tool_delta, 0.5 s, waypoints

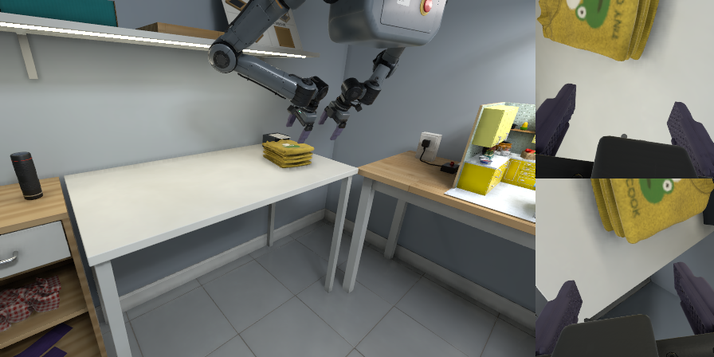R 282 227 1180, -25 86 43, -43 -50 75, 94. L 126 227 1090, -25 87 44, 44 50 -75, 94. Base. Camera 417, 2 38 93, 100 -5 0

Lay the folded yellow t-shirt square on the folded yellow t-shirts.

done
